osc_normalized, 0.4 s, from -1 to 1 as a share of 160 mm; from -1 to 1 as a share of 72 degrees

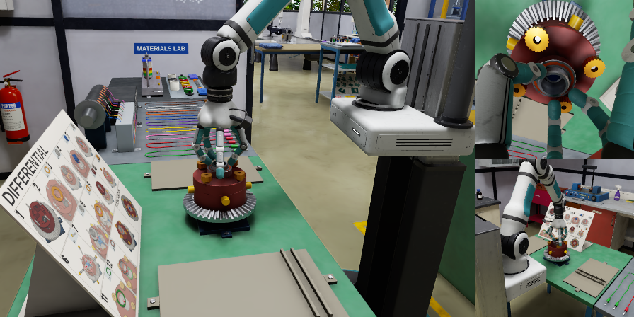R 533 199 158, 0 -1 -100, 95 -32 0, 40, tips 0 -30 145, 107 -35 134, 15 22 144, -16 22 144, -106 -34 136. Base. Camera 565 1079 513, -8 -92 -37, -100 8 2

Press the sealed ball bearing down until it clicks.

[-0.006, -0.005, 0.415, 0.000, 0.000, 0.000, 0.17, 0.000, -0.080, 0.011, 0.032, -0.010, -0.027, 0.059, 0.072, 0.018, -0.052, 0.072, 0.018, -0.038, -0.016, -0.038, 0.000, 0.000, 0.000]
